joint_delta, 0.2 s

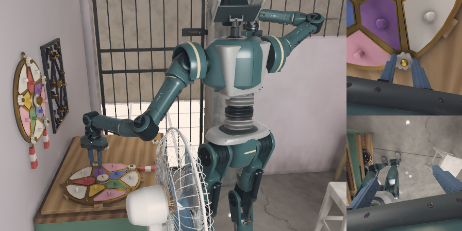R joints -3 113 32 128 -54 97 -132, 285 -303 455, 0 0 -100, 0 -100 0, 110. L joints -26 42 34 88 -132 88 110, 231 593 46, 0 1 -100, 69 72 0, 30. Torso joints 491. Base. Camera -1118 867 753, 84 -42 -34, -45 -89 -1

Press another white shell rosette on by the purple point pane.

R501499499501499500500500 L500500501500500501500512 B500500500
